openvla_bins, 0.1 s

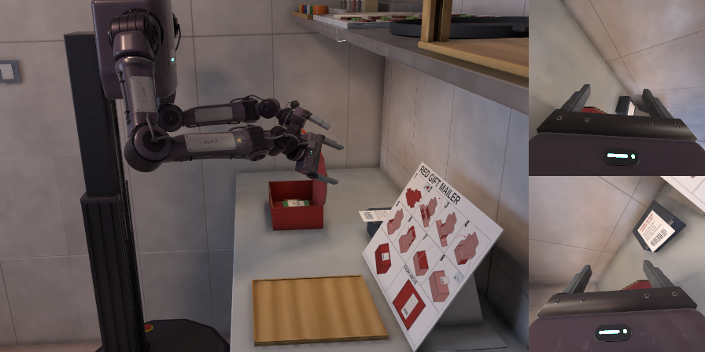R 206 -34 1485, 84 29 46, -19 95 -25, 95. L 198 -138 1789, 86 49 -12, 22 -59 -78, 95. Base. Camera 680, -3 -94 -33

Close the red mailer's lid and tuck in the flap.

128 128 128 128 128 128 221 128 128 128 128 128 128 221 128 128 128
